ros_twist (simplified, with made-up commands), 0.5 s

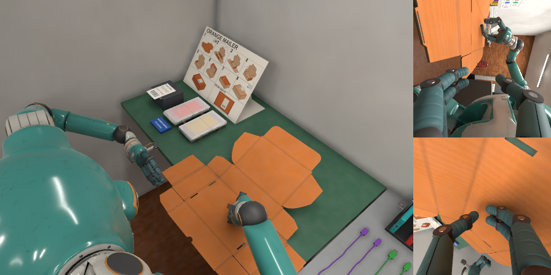R 471 -110 28, 31 50 -81, -72 -44 -54, 12, tips 0 -15 146, 12 14 147, -12 14 147. L 319 134 54, 9 -99 -13, 0 -13 99, 47, tips 0 33 146, 12 -31 146, -12 -32 146. Base. Camera 84 -443 840, 43 57 -70, 81 -59 2

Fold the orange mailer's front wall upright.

right_twist: {linear: {x: 0.001, y: 0.000, z: -0.001}, angular: {x: 0.00, y: 0.00, z: 0.00}}
right_gripper: {position: 0.025}
right_thumb: {thumb_x: 0.000, thumb_y: 0.000, thumb_z: 0.000}
right_index: {index_x: 0.000, index_y: 0.000, index_z: 0.000}
right_middle: {middle_x: 0.000, middle_y: 0.000, middle_z: 0.000}
left_twist: {linear: {x: -0.033, y: -0.091, z: -0.069}, angular: {x: 0.00, y: 0.00, z: 0.10}}
left_gripper: {position: 0.048}
left_thumb: {thumb_x: 0.000, thumb_y: 0.000, thumb_z: 0.000}
left_index: {index_x: 0.000, index_y: 0.000, index_z: 0.000}
left_middle: {middle_x: 0.000, middle_y: 0.000, middle_z: 0.000}
cmd_vel: {linear: {x: 0.000, y: 0.000}, angular: {z: 0.000}}
